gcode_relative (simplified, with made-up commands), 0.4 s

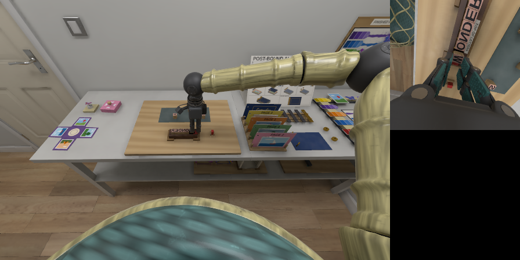R 598 141 86, 1 -1 -100, 96 27 1, 21. Camera 126 20 601, 65 17 -74, 25 -97 0

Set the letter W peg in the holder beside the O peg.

G91 G1 X-0.4 Y2.5 Z-8.1 A0.0 B0.0 C0.0 S0.0
